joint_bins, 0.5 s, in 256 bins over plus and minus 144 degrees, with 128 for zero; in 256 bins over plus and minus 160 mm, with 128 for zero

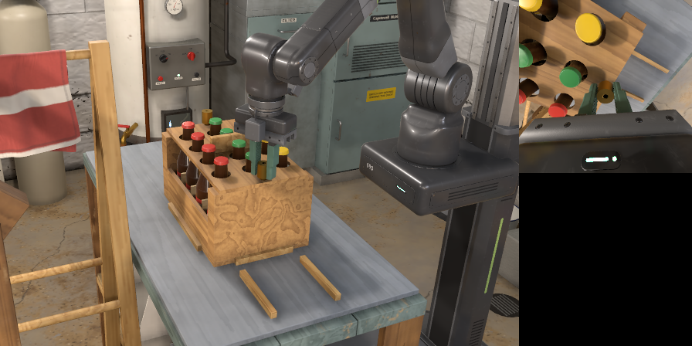R joints -20 38 84 0 58 168, 556 108 203, 0 0 -100, -52 85 0, 25. Torso joints 528. Base. Camera 1049 1099 741, -39 -81 -44, -90 43 3

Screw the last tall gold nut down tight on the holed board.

128 128 128 128 128 127 92 128 128 128 128
